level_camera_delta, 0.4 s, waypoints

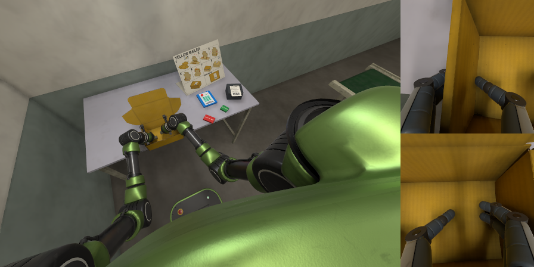R -215 799 491, -13 89 43, 90 -8 43, 44, tips 0 -31 145, 12 30 146, -12 30 146. L -352 801 407, -29 91 31, 91 16 39, 23, tips 0 21 142, 12 -19 145, -12 -18 145. Base. Camera 821, 0 87 50, 100 0 0

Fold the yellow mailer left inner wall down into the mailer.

R503513497498500498501t500500500i500500500m500500501 L494508496504500485481t500483496i500512496m500511496 B500500500
